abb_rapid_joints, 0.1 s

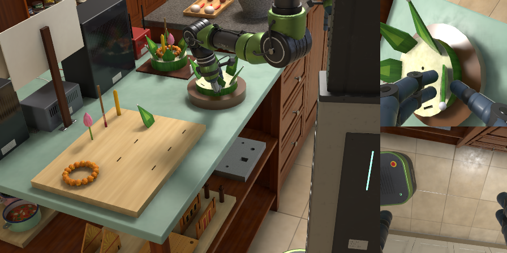R joints -28 45 35 19 -115 31, 563 71 188, 0 0 -100, 100 0 0, 126, tips 0 -75 146, 12 74 147, -12 74 147. L joints 53 -9 95 7 -97 -47, 360 439 96, 63 -11 -77, -77 -21 -60, 15, tips 0 17 145, 12 -15 146, -12 -16 147. Torso joints 804. Base. Camera -1114 174 896, 81 21 -55, 20 -98 -7
T_ROB_R: MoveAbsJ [-27.8,45.2,34.9,19.3,-115.4,30.6], vmax, fine, tool0;
T_ROB_R: g_MoveTo 126.1;
T_ROB_R: Set_thumb [0.0,-74.8,145.6];
T_ROB_R: Set_index [11.5,73.6,146.7];
T_ROB_R: Set_middle [-11.5,73.6,146.7];
T_ROB_L: MoveAbsJ [53.1,-8.7,95.3,7.0,-97.2,-47.2], vmax, fine, tool0;
T_ROB_L: g_MoveTo 15.2;
T_ROB_L: Set_thumb [0.0,16.8,145.4];
T_ROB_L: Set_index [11.5,-15.3,146.4];
T_ROB_L: Set_middle [-11.5,-15.6,146.9];
Set_torso [803.7];
Set_base [0.0,0.0,0.0];

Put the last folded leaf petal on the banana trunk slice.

T_ROB_R: MoveAbsJ [-27.8,45.2,35.0,19.3,-115.5,30.6], vmax, fine, tool0;
T_ROB_L: MoveAbsJ [55.5,-9.8,99.1,6.3,-100.3,-49.6], vmax, fine, tool0;
T_ROB_L: g_MoveTo 26.2;
T_ROB_L: Set_thumb [0.0,22.0,145.4];
T_ROB_L: Set_index [11.5,-21.2,146.4];
T_ROB_L: Set_middle [-11.5,-21.4,146.9];
